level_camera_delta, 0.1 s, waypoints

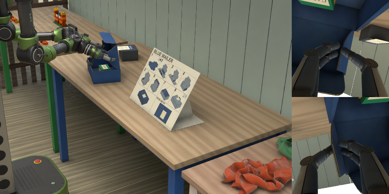R -191 843 2366, 73 43 52, -52 -13 84, 5, tips 0 -17 144, 12 4 143, -12 8 145. L -267 844 2554, 88 44 16, -24 13 96, 4, tips 0 10 143, 12 -9 145, -12 -12 145. Base. Camera 995, 0 42 91, 100 0 0

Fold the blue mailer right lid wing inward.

R500501501501501499499t500503499i500500500m500500500 L500500500501500499499t500497499i500500500m500500500 B500501500
